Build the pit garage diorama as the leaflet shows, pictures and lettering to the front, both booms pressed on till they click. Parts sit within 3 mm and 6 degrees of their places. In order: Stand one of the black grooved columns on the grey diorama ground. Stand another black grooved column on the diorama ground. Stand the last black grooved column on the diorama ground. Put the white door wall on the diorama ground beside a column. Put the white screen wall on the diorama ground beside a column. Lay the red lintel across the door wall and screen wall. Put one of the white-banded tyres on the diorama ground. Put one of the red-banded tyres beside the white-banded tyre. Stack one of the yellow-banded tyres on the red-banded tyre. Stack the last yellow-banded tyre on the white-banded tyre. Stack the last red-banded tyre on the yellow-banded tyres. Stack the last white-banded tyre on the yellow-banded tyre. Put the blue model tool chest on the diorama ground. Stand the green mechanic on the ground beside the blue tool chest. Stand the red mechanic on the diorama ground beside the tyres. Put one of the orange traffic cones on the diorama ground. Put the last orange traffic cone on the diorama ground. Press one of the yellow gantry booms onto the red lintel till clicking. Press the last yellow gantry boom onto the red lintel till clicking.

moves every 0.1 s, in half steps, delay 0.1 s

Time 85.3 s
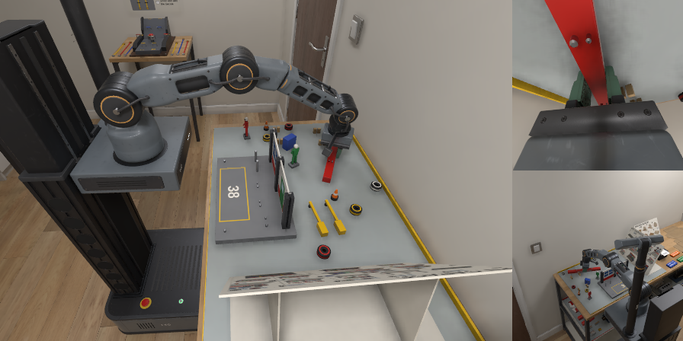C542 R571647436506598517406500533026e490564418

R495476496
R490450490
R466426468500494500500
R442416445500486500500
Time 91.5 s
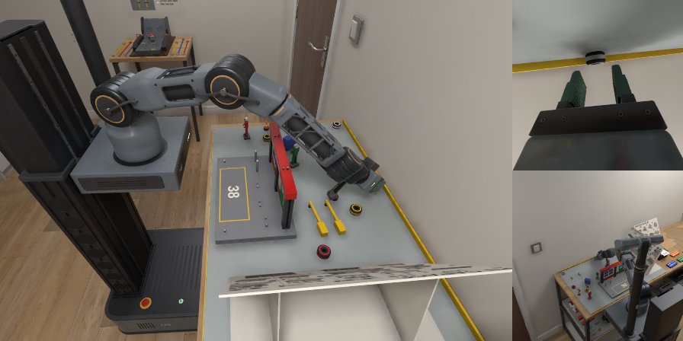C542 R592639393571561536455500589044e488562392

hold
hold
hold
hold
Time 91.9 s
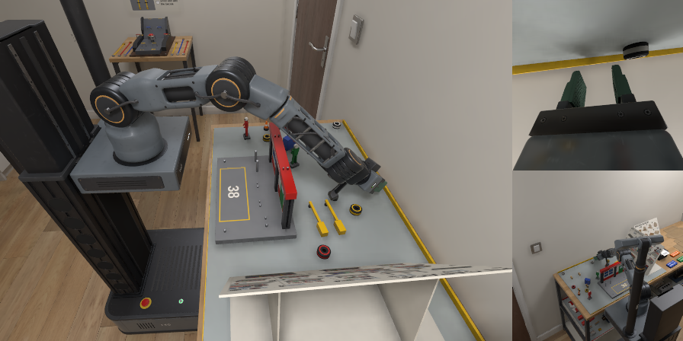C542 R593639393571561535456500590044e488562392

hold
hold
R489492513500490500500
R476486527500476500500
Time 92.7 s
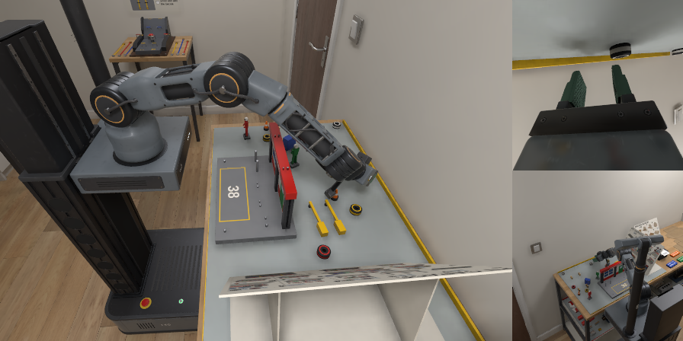C542 R586638402559561553433500574044e488560392

R487506526500484500500
hold
hold
hold
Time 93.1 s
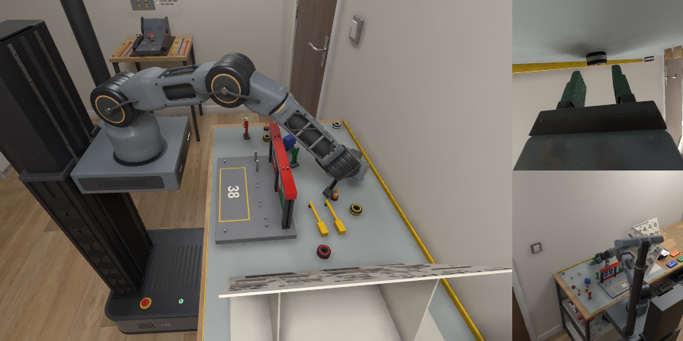C542 R582639408551561560423501564044e488560393

R507510508
R512518518
R514520522
R512516518
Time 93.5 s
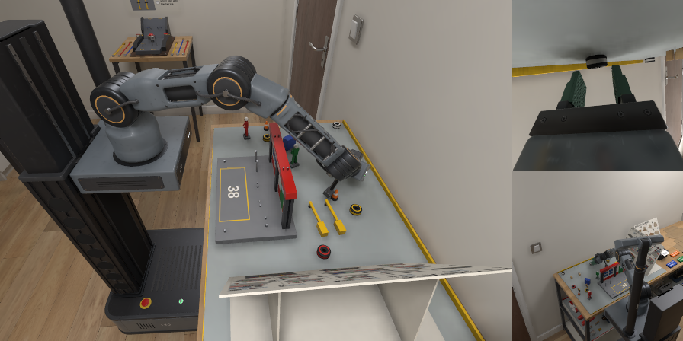C542 R583641410551561560423501564044e489563394

R509512513
R507510508
R504504503
hold
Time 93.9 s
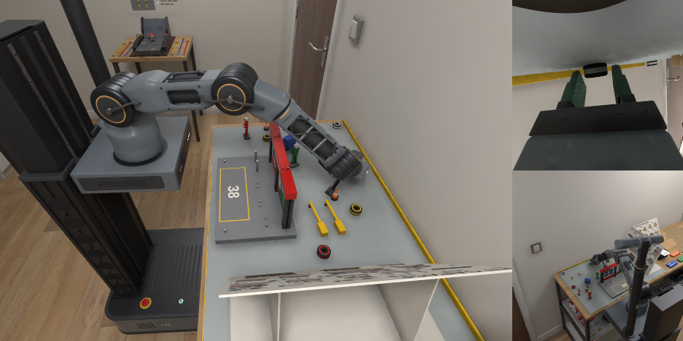C542 R586644413551561560423501564044e490567395

hold
R500500500500500500460
R500500500500500500460
R500500500500500500460
hold
R500500500500500500464
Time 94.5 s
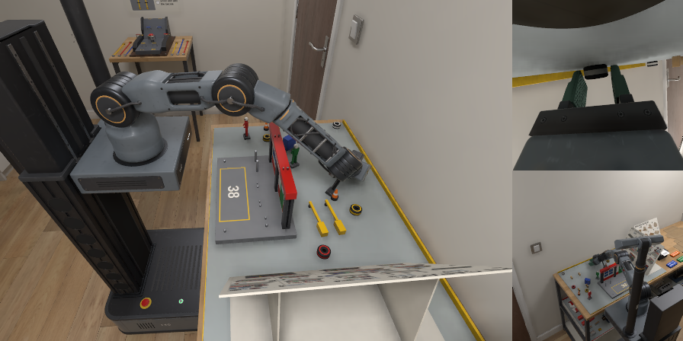C542 R586644413551561560423501564036e490567396

hold
R500488500
R497464499
R484438491
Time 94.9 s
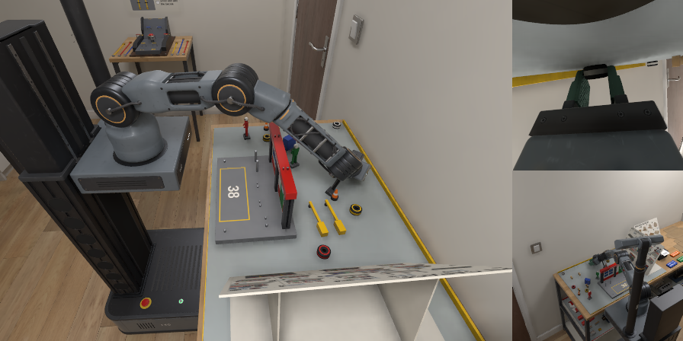C542 R586643413551561560423501564031e490567396

R462418477
R441408464
R424410457
R411418455
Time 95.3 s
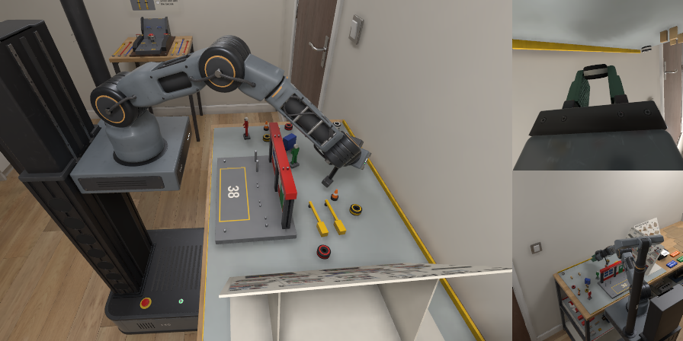C542 R578627408551561560424501564031e484549394

R402424456501498502500
R395430459
R391436469
R386444480
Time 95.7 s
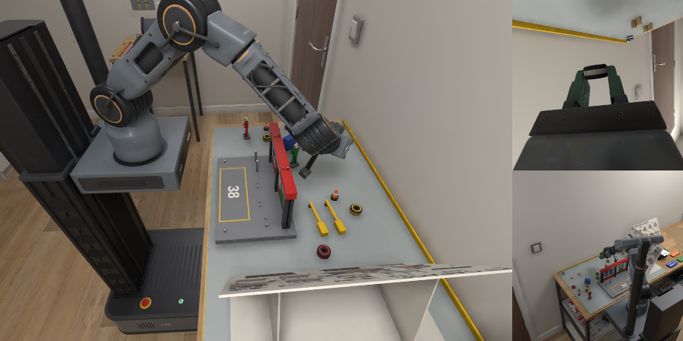C542 R557610399551561560423501564031e468527391

R380452493
R374464503
R370478512
R376496520
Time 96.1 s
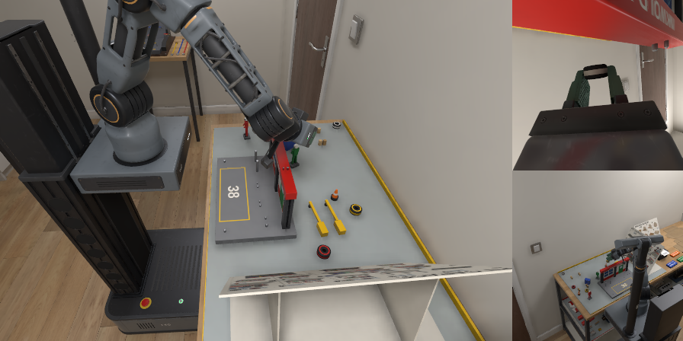C542 R532599397551561560423501564031e449512393

R392514523
R413538525
R438560528501500502500
R465580531
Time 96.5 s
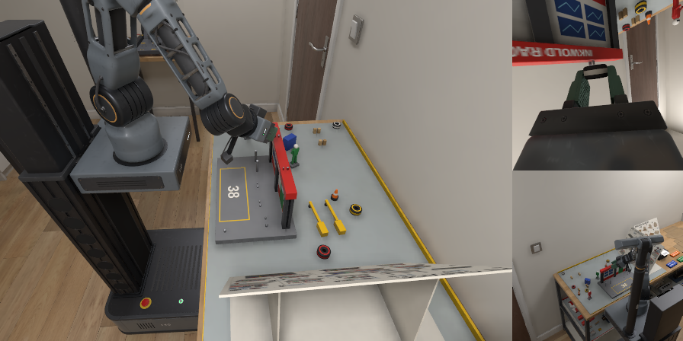C542 R508602402551561560423501564031e435506397

R490596531
R503588526
R508566518
R506538511
